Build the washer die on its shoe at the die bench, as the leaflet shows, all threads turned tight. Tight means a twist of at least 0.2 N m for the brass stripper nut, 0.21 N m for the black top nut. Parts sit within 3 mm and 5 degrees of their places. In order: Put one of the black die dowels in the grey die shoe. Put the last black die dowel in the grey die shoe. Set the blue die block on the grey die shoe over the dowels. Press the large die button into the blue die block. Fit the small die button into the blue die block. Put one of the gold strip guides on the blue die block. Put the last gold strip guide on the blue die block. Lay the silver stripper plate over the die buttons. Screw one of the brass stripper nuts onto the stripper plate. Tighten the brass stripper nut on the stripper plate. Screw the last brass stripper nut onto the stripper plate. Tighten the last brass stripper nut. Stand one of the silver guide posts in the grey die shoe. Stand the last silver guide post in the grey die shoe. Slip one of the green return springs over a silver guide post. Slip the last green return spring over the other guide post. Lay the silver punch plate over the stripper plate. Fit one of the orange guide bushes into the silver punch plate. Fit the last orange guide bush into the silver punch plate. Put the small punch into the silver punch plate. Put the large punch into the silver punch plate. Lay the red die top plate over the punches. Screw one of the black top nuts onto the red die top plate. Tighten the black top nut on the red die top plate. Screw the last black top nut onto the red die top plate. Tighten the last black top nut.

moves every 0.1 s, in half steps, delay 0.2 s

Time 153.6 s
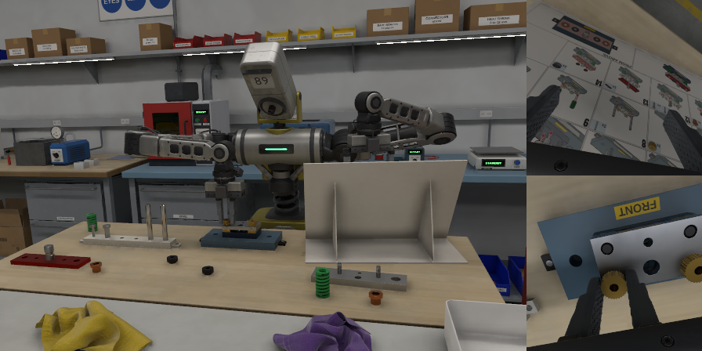C511 R468602583500600500590500456025e400540606 L572569568500600500599500510110e633537598

R501500501500616500500
R503500500500616500500
R503500500500616500500e506488497
R503500500500616500500
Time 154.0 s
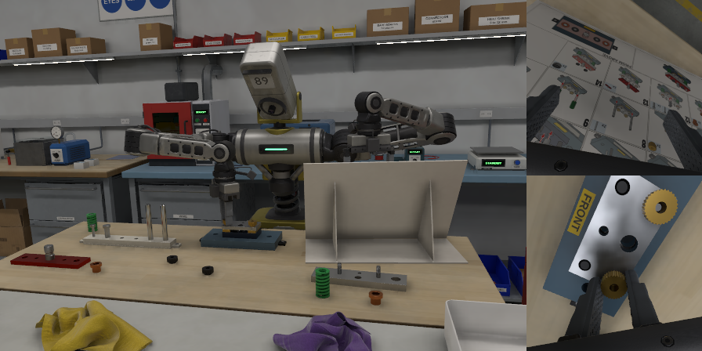C511 R468602583500600500524500403025e400539606 L572569568500600500599500510110e633537598

R503500500501616499500
R503500500500616500500
R501500499500616500500e503488500
R501500499499616499500
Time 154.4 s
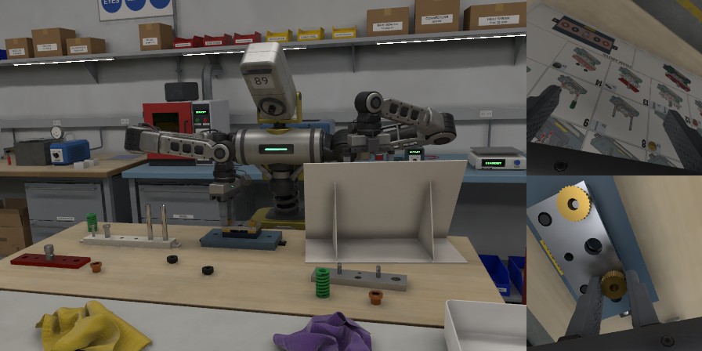C511 R468602583499600500440500420025e401537606 L572569568500600500599500510110e633537598

R501500499499616499500
R501500499500614500500e503490500
R501500499500614500500
R501500499500616500500
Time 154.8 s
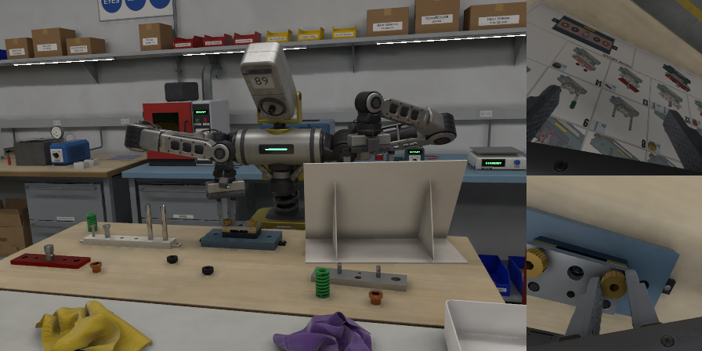C511 R468602583500600500400500494025e401535606 L572569568500600500599500510110e633537598

R501500499500618500500e503488500
R501500499500616500500
R501500499500616500500
R501500499500612500500
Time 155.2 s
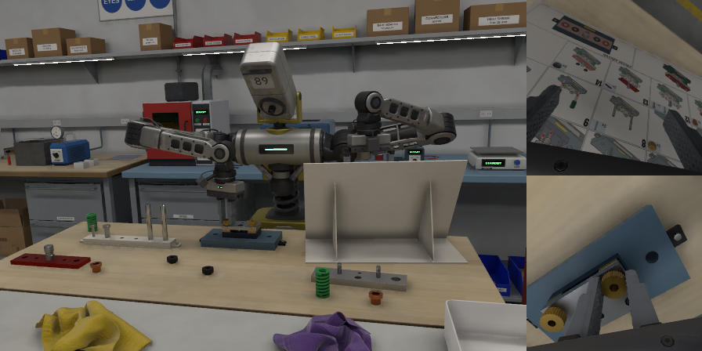C511 R468602583500600500432500573025e401533606 L572569568500600500599500510110e633537598

R500500500500596500500e504486502
R500500500500574500500
R500500500500542500500
hold
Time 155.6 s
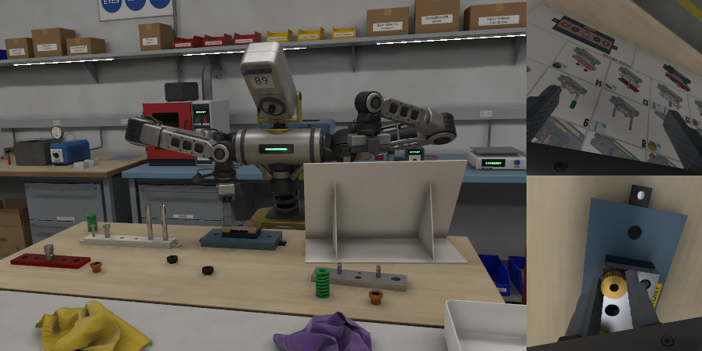C511 R468602583500600500497500600025e402531607 L572569568500600500599500510110e633537598

hold
R500500500500500500500
hold
R500500500500496500510
R500500500500470500507
R500500500500440500500
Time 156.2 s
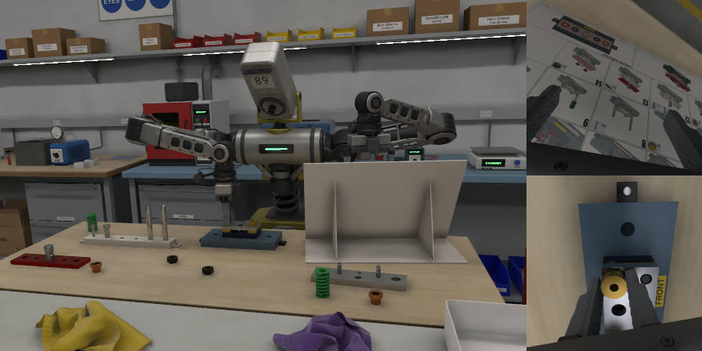C511 R468602583500600500503500600025e402531607 L572569568500600500599500510110e633537598

R500500500500414500500
R500500500500396500500
R500500500500386500500e497506500
R500500500500384500500
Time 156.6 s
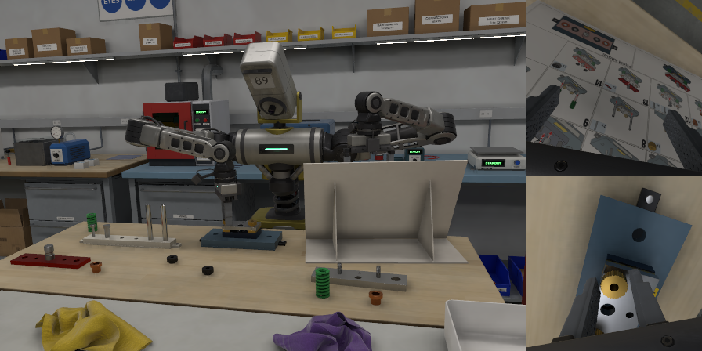C511 R468602583500600500454500589032e401533606 L572569568500600500599500510110e633537598

R500500500500384500500
R500500500500384500500e499508499
R500500500499384499500
R500500500500384500500
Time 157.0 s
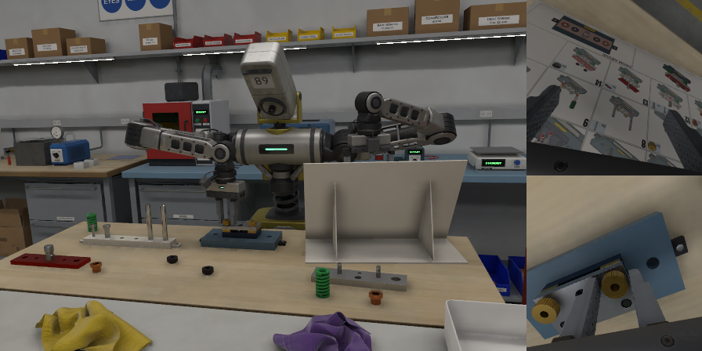C511 R468602583500600500402500521032e401535606 L572569568500600500599500510110e633537598

R500500500500386500500e497508500
R500500500500386500500
R500500500500384500500
R500500500500384500500e497508500
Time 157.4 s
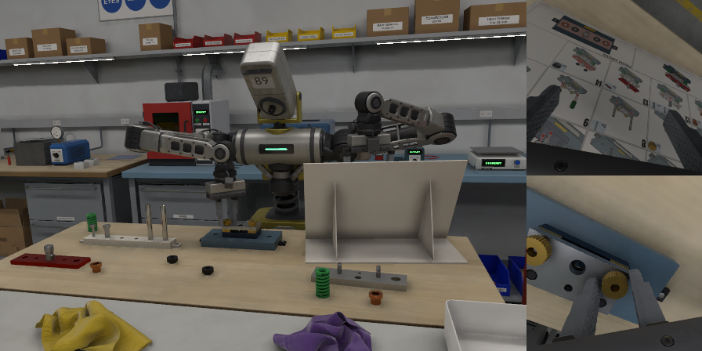C511 R468602583500600500421500439032e401537606 L572569568500600500599500510110e633537598

R499500499500384500500
R500500500500384500500e500502500
R500500500500384500500
R500500500500384500500
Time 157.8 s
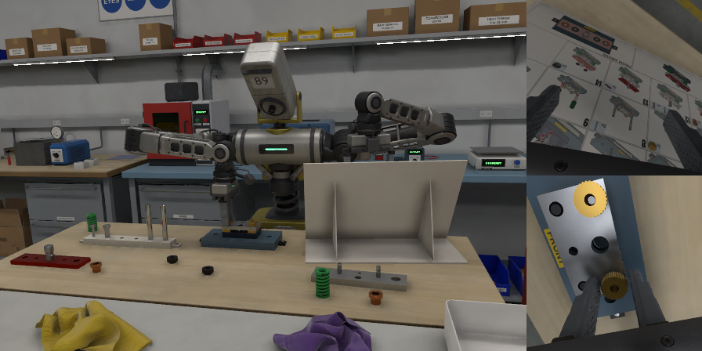C511 R468602583500600500497500400032e400539606 L572569568500600500599500510110e633537598

R500502500500384500500
R500500500500384500500e500504500
R500500500500386500500
R500500500500386500500
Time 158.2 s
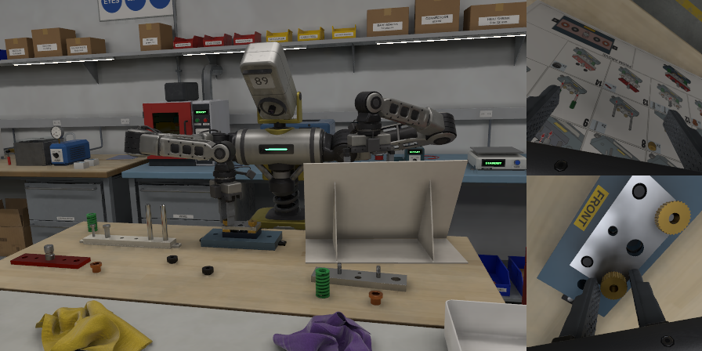C511 R468602583500600500575500434032e400540606 L572569568500600500599500510110e633537598

R500500500500384500500
R500500500500384500500e501502499
R500500500500384500500
R500500500500388500500
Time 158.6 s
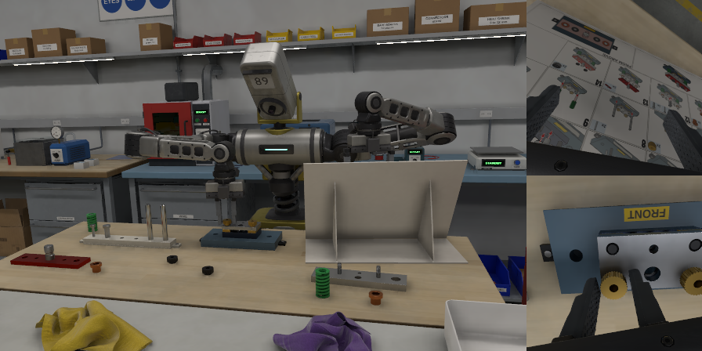C511 R468602583501600500599499515032e400542606 L572569568500600500599500510110e633537598

R500500500500404500500
R500500500499426501468
R500500500499458501500e500494500
hold
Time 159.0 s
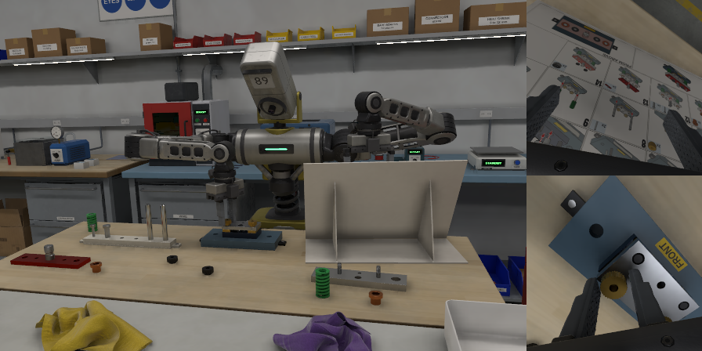C511 R468602583500600500560500580031e400544606 L572569568500600500599500510110e633537598

hold
hold
hold
R500500500500526500500
R500500500500556500500
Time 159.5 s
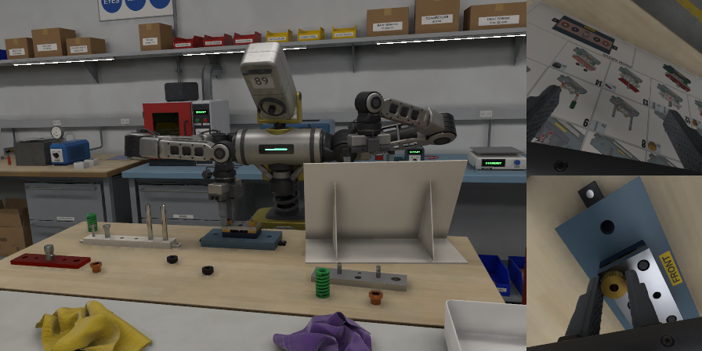C511 R468602583500600500550500587025e400543606 L572569568500600500599500510110e633537598

R500500500500580500500
R500500500500596500500
R500500500500602500500e504492499
R500500500500604500500
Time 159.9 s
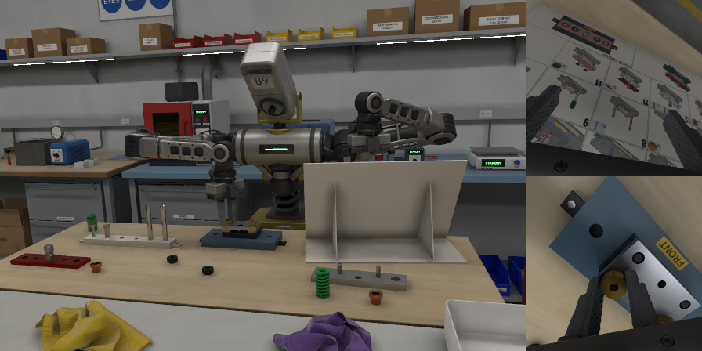C511 R468602583500600500584500555025e400543606 L572569568500600500599500510110e633537598

R501500501500604500500
R501500501500606500500e500492500
R501500501500606500500
R501500501500604500500
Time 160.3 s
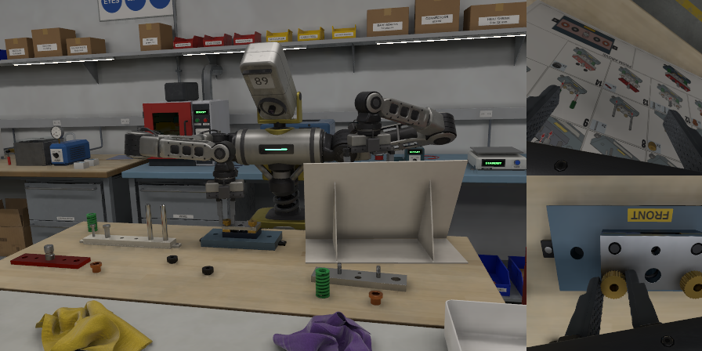C511 R468602583500600500598500479025e400541606 L572569568500600500599500510110e633537598

R501500501500604500500e499492501
R503500500500604500500
R503500500500604500500
R503500500500604500500e500492500
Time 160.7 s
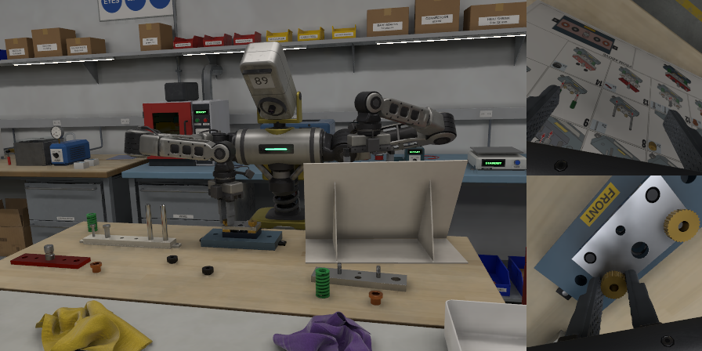C511 R468602583500600500554500416025e400540606 L572569568500600500599500510110e633537598

R503500500499606499500
R503500500499606499500
R503500500500604500500e500492500
R501500499500602500500
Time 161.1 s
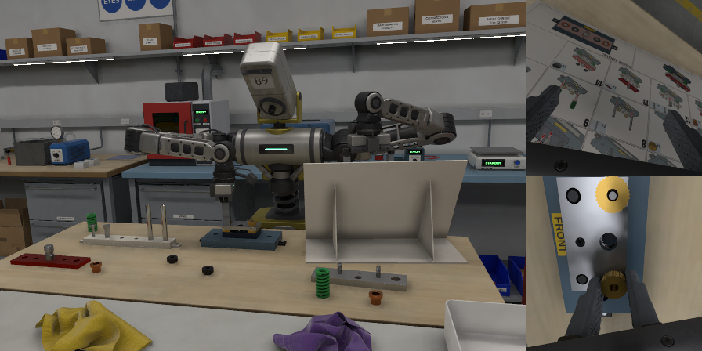C511 R468602583500600500477500403025e400538606 L572569568500600500599500510110e633537598

R501500499499596499500e500492503
R501500499499588499500
R501500499500576500500
R501500499500564500500
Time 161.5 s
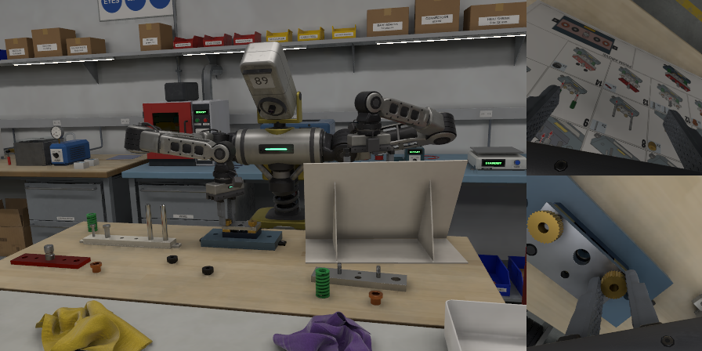C511 R468602583500600500417500444025e401537606 L572569568500600500599500510110e633537598

R501500499500560500500e503490500
R501500499500560500500
R501500499500562500500
R500500500500558500500
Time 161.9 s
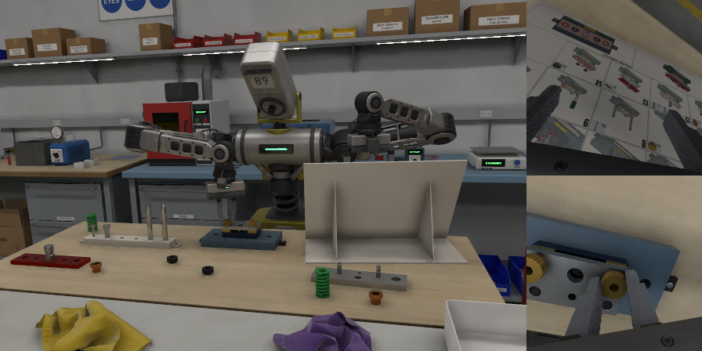C511 R468602583500600500401500490025e401535606 L572569568500600500599500510110e633537598

R501500501500544500500
R501500501500530500500
R500500500500490500500
hold
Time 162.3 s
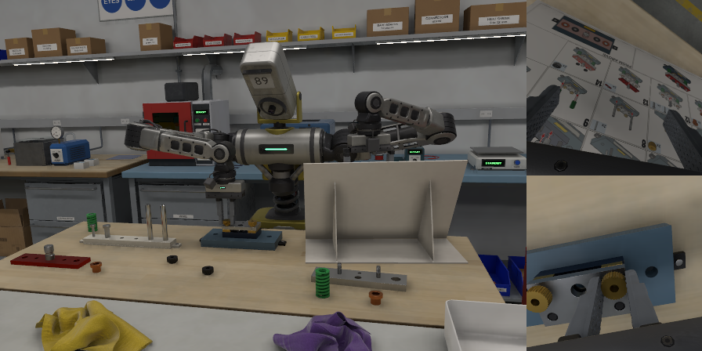C511 R468602583500600500404500526024e401535606 L572569568500600500599500510110e633537598

hold
hold
hold
R500500500500512500500
R500500500500526500500
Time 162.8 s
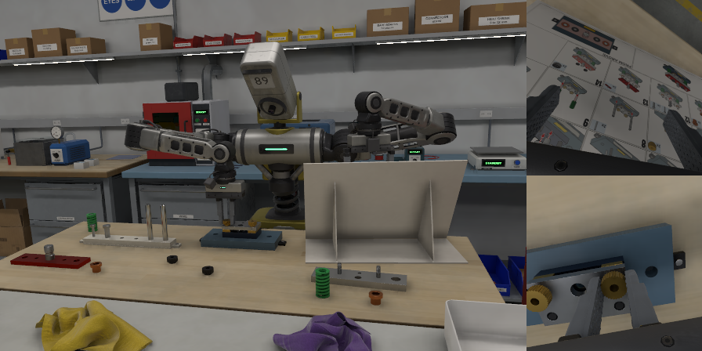C511 R468602583500600500402500521024e401535606 L572569568500600500599500510110e633537598

R500500500500534500500
R500500500500532500500
R500500500500498500500
hold
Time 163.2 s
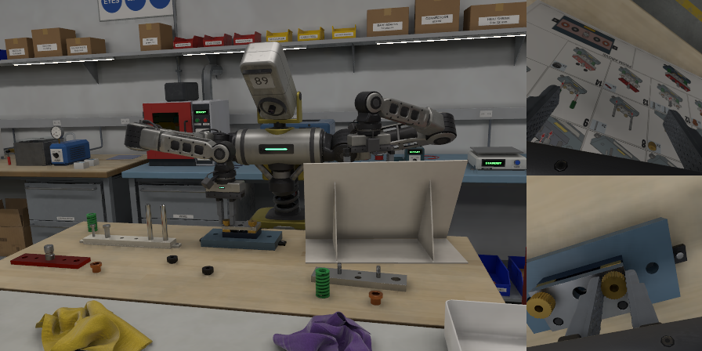C511 R468602583500600500407500537024e401535606 L572569568500600500599500510110e633537598

hold
hold
hold
R500500500500520500500
R500500500500538500500
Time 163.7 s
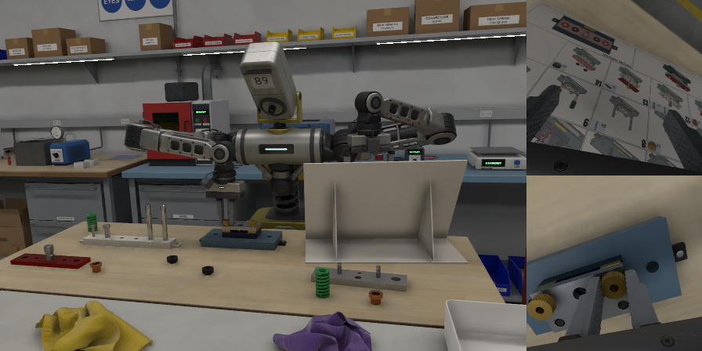C511 R468602583500600500406500534024e401536606 L572569568500600500599500510110e633537598

R500500500500532500500
R500500500500514500510
R500500500500504500506
R500498500
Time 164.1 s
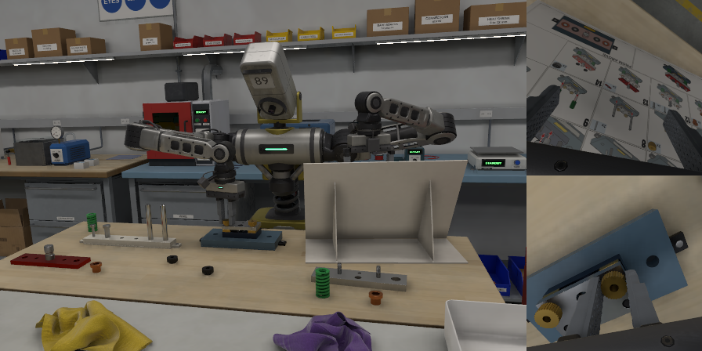C511 R468602583500600500414500550027e401535606 L572569568500600500599500510110e633537598

R500484500
R500466500
R500440500
R496418498
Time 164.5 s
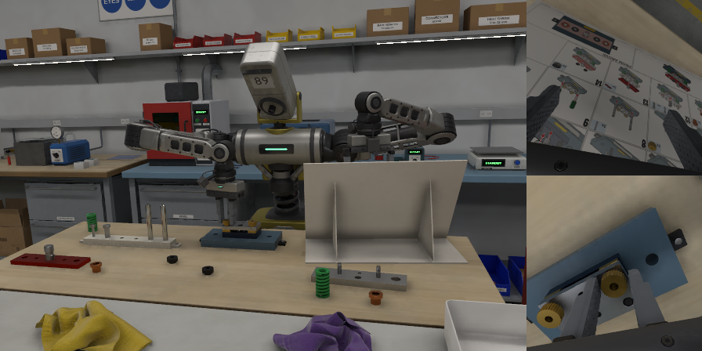C511 R468599583500600500414500551031e401534607 L572569568500600500599500510110e633537598

R477416499500496500497e487466533
R453430499500492500500e474478548
R422458498500486500500
R395484495500480500500
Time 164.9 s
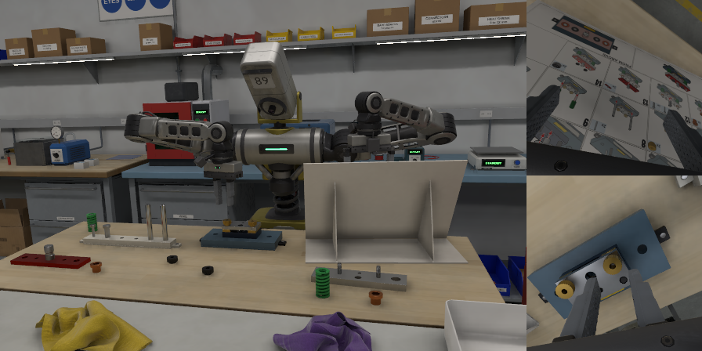C511 R465583583500600500413500549028e398527614 L572569568500600500599500510110e633537598

R381496495500478500500
R380500496501478501500
R386502496500480503500
R395504495499482501500
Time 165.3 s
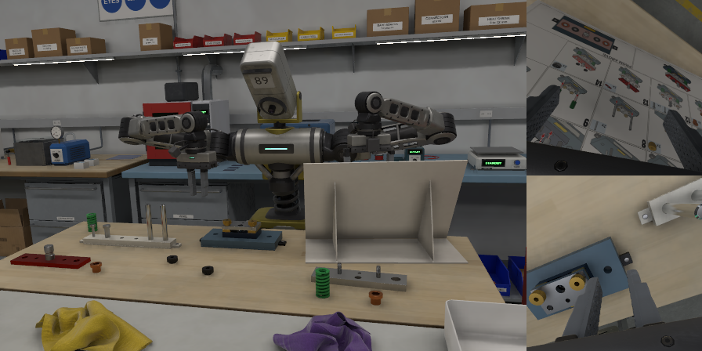C511 R442579582501600500407501536028e387535632 L572569568500600500599500510110e633537598

R424510497500486500500
R455516498501492501500
R482512498
hold
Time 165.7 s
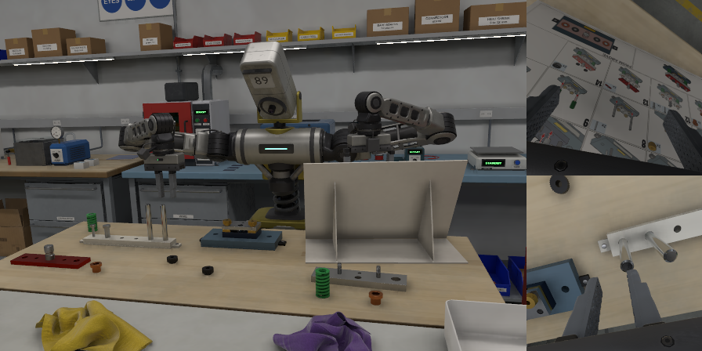C511 R422580582501600500403501525028e384541642 L572569568500600500599500510110e633537598

R500500500
hold
R500502500
R500514500
R499528501
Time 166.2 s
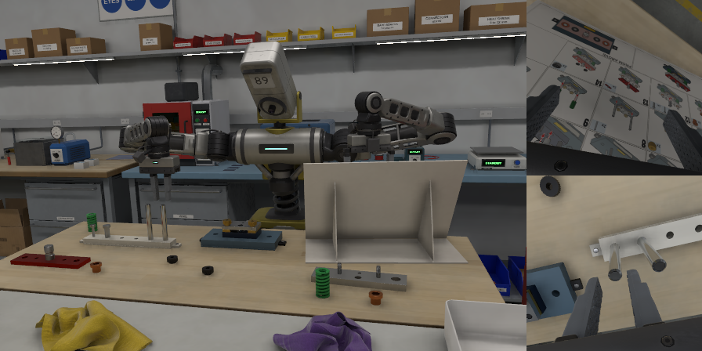C511 R420581582500600500403500524028e384541643 L572569568500600500599500510110e633537598

R499540501
R500546500
R500540500
R500530500
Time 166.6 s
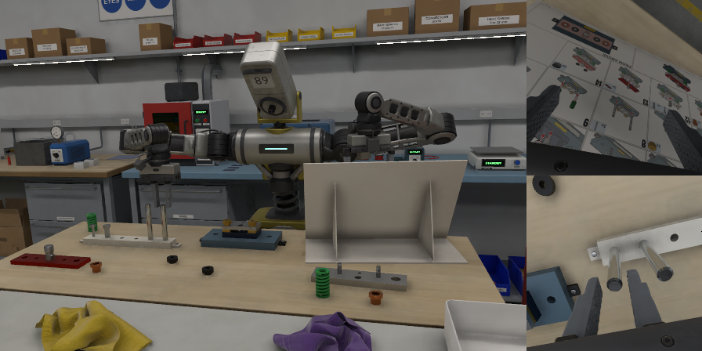C511 R420589582500600500403500524028e384544644 L572569568500600500599500510110e633537598

R500518500
R500510500500500500472
hold
R500500500
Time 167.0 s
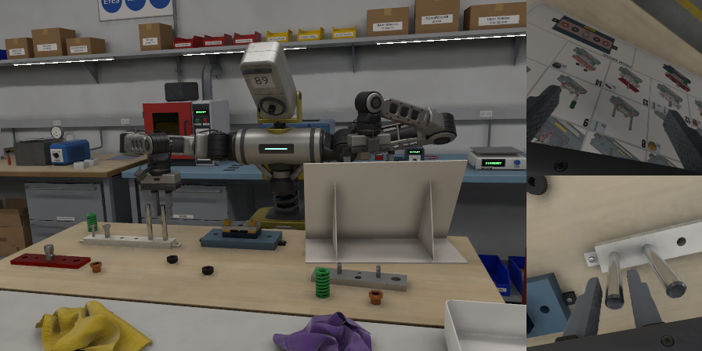C511 R420594582500600500403500524016e384545644 L572569568500600500599500510110e633537598

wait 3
R500498500
R500486500e500490503
R500466500e501486499
R500436500e503482494
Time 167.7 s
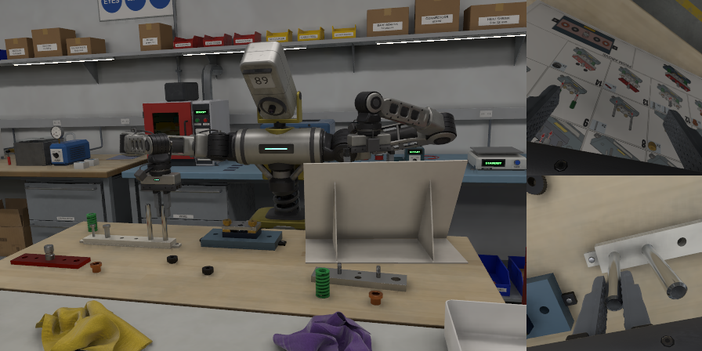C511 R420593582500600500403500524015e384544644 L572569568500600500599500510110e633537598

R504414499e505476487
R524412500e510466475
R548424499e513460467
R579452498
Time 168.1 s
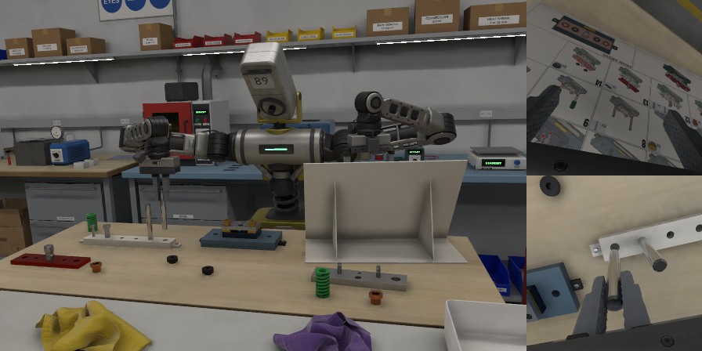C511 R422577582500600500403500524015e385539641 L572569568500600500599500510110e633537598

R606478498
R620494498
R623500499
R626502499e558454418
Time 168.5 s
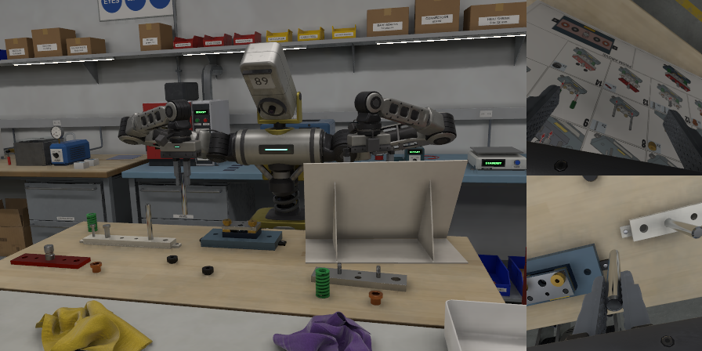C511 R444570581500600500403499524015e391530627 L572569568500600500599500510110e633537598

R628500497
R626500499
R625500497
R625500497
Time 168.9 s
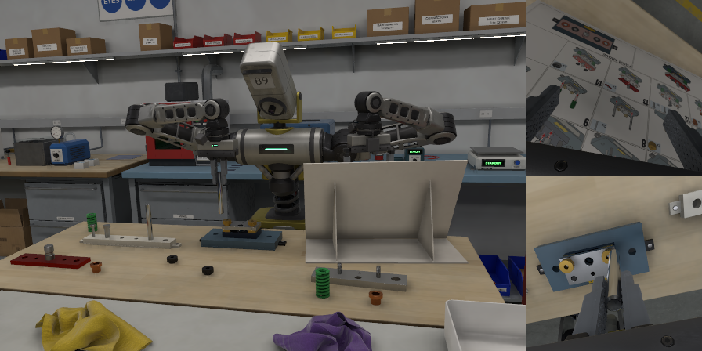C511 R471570580499600500403499524015e405521609 L572569568500600500599500510110e633537598

R616504497
R592520497
R565540497e558500469
R533558497
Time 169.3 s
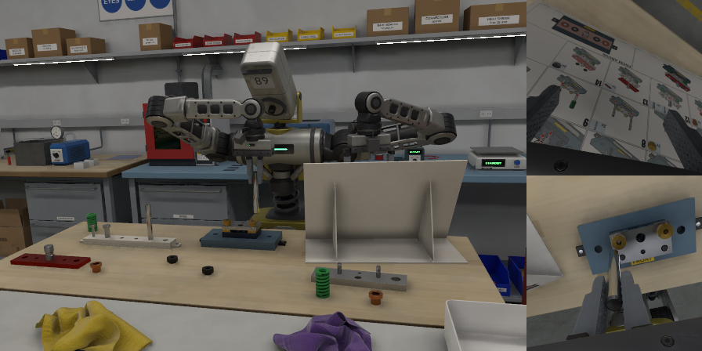C511 R496572580499600500403499524015e425516595 L572569568500600500599500510110e633537598

R510566499
R500554500
R500534500
R500516500
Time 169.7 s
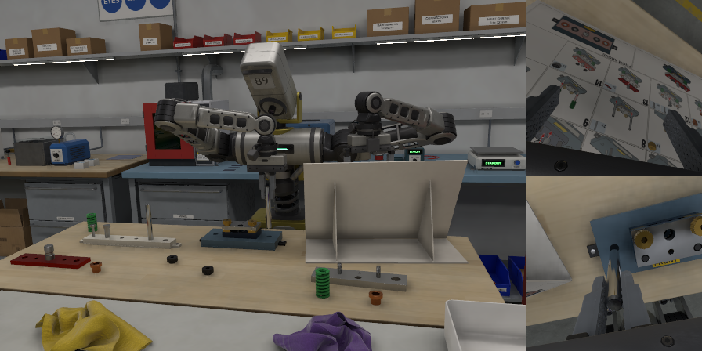C511 R500585579500600500403500525015e429520591 L572569568500600500599500510110e633537598

hold
hold
hold
R499500499
R499502499
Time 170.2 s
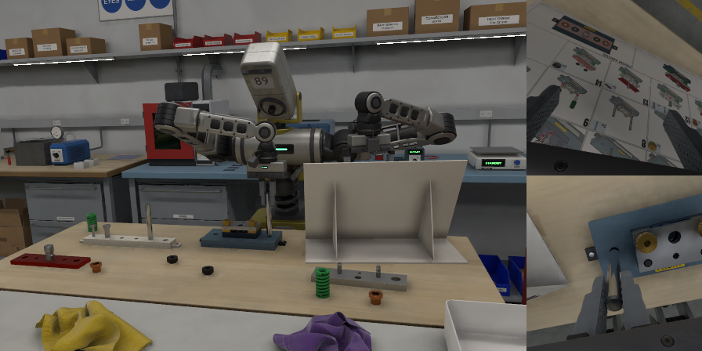C511 R500587579500600500403500524015e429521590 L572569568500600500599500510110e633537598

R499506499
R500508500
R500508500
R500508500
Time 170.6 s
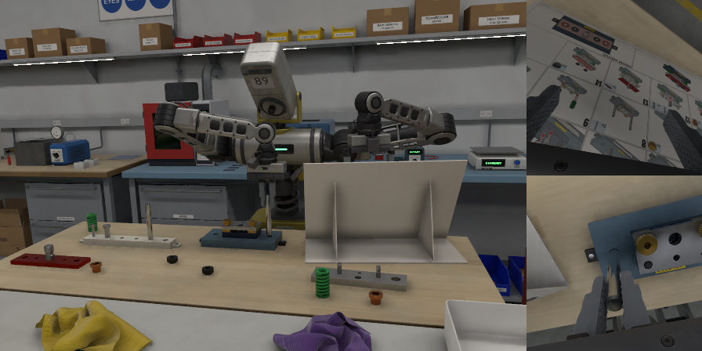C511 R500589579500600500403500524015e429522590 L572569568500600500599500510110e633537598

R500510500
R500510500
R500508500
R500508500
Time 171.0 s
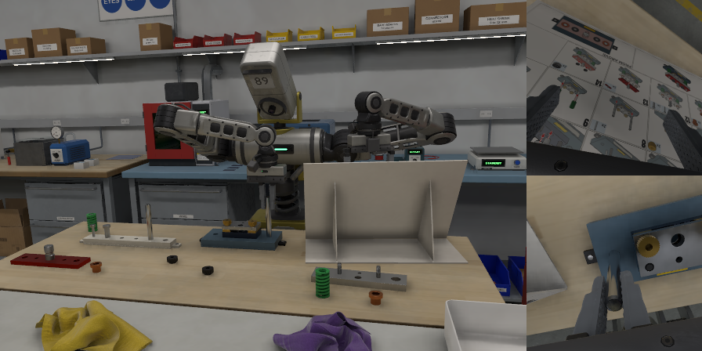C511 R500591579500600500403500524015e429523589 L572569568500600500599500510110e633537598

R500510500
R500510500
R500508500
R500508500
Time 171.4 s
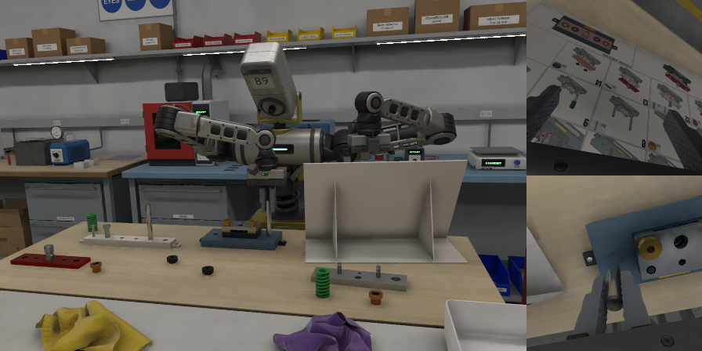C511 R500593579500600500403500524015e430524589 L572569568500600500599500510110e633537598

R500508500
R500508500
R500510500
hold
hold
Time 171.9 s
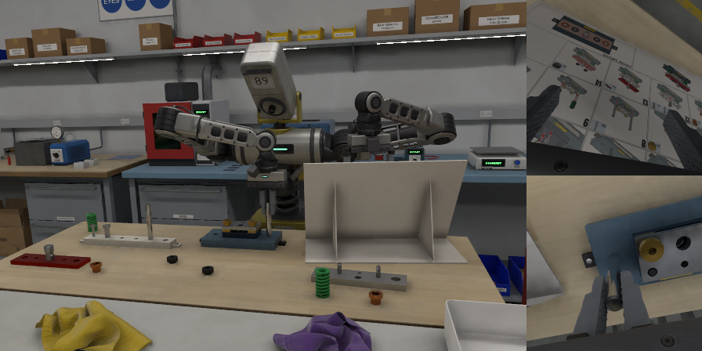C511 R500594579500600500403500524015e430524588 L572569568500600500599500510110e633537598

R500504500
R500500500
hold
R500500500500500500510
R500500500500500500509
R500498500
R500488500
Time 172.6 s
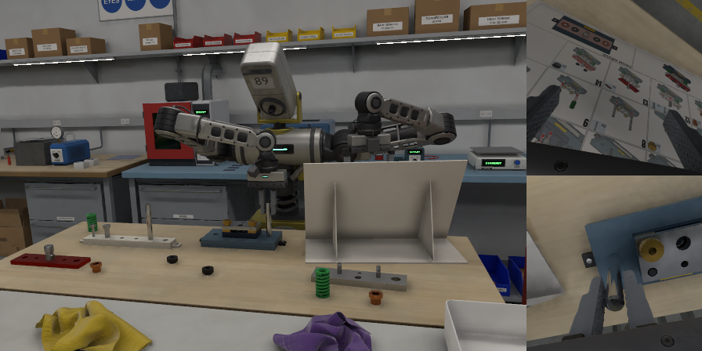C511 R500594579500600500403500524025e430524588 L572569568500600500599500510110e633537598

R500472500
R499452499
R500438500
R499444501
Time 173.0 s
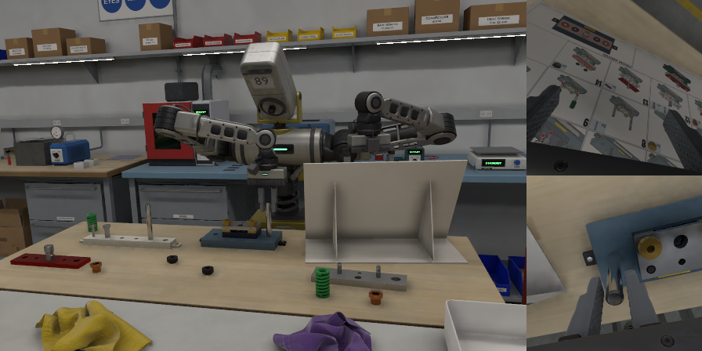C511 R500590579500600500403500524024e429522590 L572569568500600500599500510110e633537598

R493460501
R473480500
R446494500500500500505
R414500503
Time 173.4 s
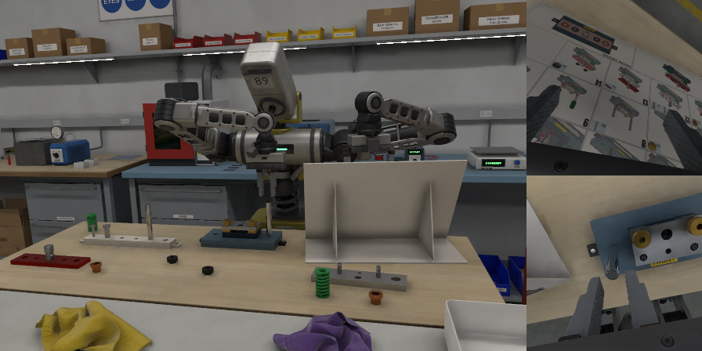C511 R498579579500600500403500524024e426518593 L572569568500600500599500510110e633537598

R388500505
R377502507e399524576
R374502507e405528586
R375500506e414538589
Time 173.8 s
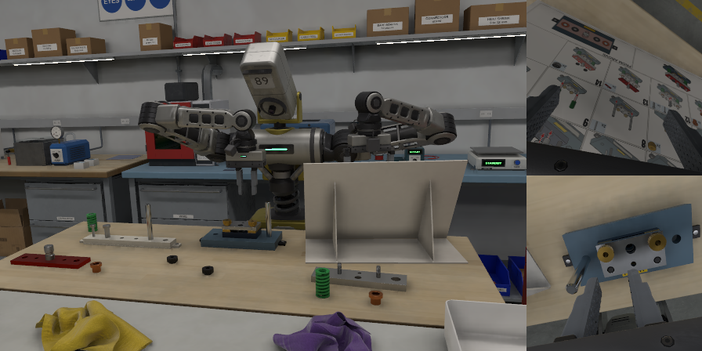C511 R478579580500600500403500525029e407523606 L572569568500600500599500510110e633537598

R374500504e426538594
R372500505
R372500505
R374500504
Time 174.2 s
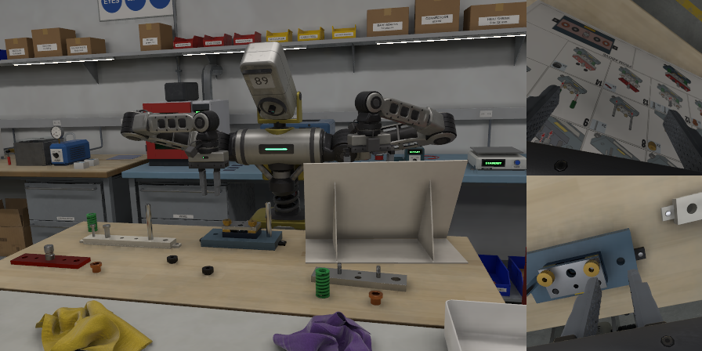C511 R450579582501600500403501525029e390531627 L572569568500600500599500510110e633537598

R374500504
R379502504
R392504504
R423508502
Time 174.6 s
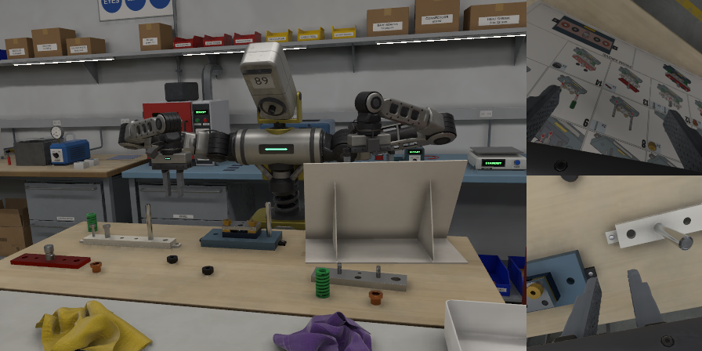C511 R423579584501600500403501525029e384541645 L572569568500600500599500510110e633537598

R456512499
R482508498
hold
R499500499
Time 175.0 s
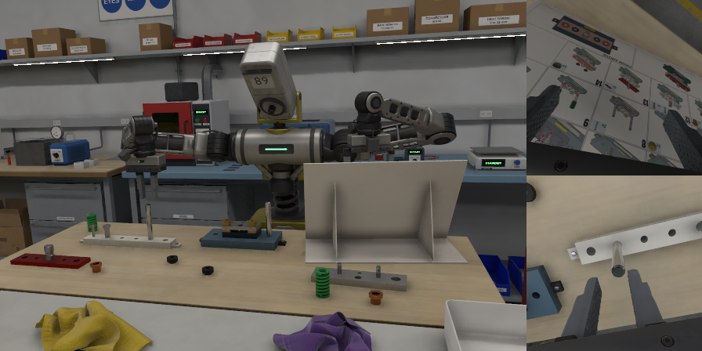C511 R408581585500600500403500524029e383544651 L572569568500600500599500510110e633537598

hold
R500502500
R500514500
R500528500
R500540500
